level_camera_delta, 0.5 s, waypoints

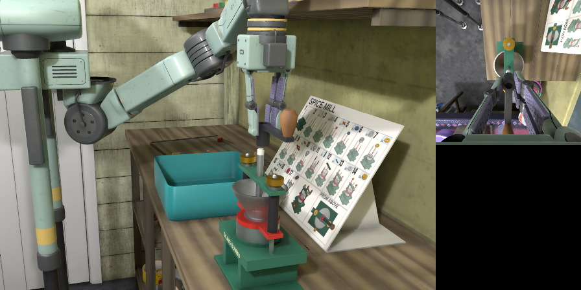R 79 155 735, 0 100 0, 96 0 29, 21. Base. Camera 448, 0 25 97, 100 -1 0

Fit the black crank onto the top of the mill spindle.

R498514504500500500491 B500500500
